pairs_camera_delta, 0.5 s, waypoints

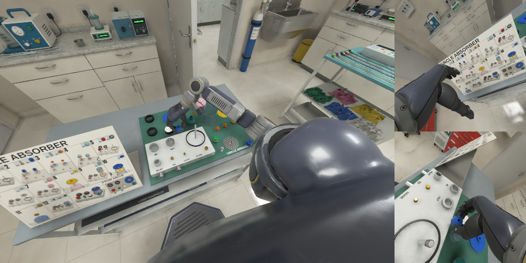R -95 -22 665, 0 58 81, -95 26 -18, 21, tips 15 29 124, 24 65 125, 6 64 125, -10 42 56, -22 42 51. L -464 198 252, 0 59 81, 50 70 -51, 96, tips 15 12 123, 21 -106 124, 4 -106 125, -13 -107 122, -28 -104 102. Base. Head -30 54. Camera 630, 0 -59 -81

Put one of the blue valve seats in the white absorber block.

R: position x=-103 y=+58 z=-52 rotation rx=+0.0 ry=-0.3 rz=+0.2 grip=-15 thumb thumb_x=+1 thumb_y=+11 thumb_z=-3 index index_x=-1 index_y=-7 index_z=-2 middle middle_x=+0 middle_y=-6 middle_z=-2 ring ring_x=+0 ring_y=+0 ring_z=+0 little little_x=+1 little_y=-1 little_z=+1 | L: position x=+0 y=+0 z=+0 rotation rx=+0.1 ry=+0.0 rz=+0.0 | base forward=+0 left=+0 turn_left=+0.0
